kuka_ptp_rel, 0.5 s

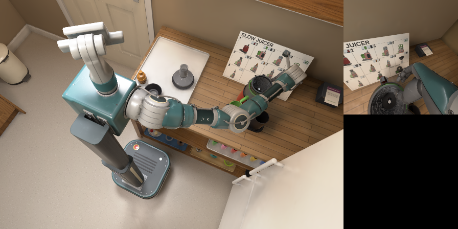R joints 46 54 -12 48 56 -74 25, 595 -569 1084, 5 46 -89, 70 -65 -30, 23, tips 15 29 124, 23 64 125, 6 71 127, -10 40 66, -21 39 60. Torso joints 877. Base. Camera -212 -374 2151, 35 17 -92, 43 -90 0

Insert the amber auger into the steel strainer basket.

PTP_REL {A1 -12.60, A2 2.24, A3 2.58, A4 24.54, A5 2.87, A6 -3.84, A7 6.75}
GRIP(39.6)
SET_thumb({thumb_x 0.0, thumb_y -7.3, thumb_z 0.0})
SET_index({index_x 0.5, index_y 8.0, index_z 0.0})
SET_middle({middle_x 0.0, middle_y 4.4, middle_z -1.0})
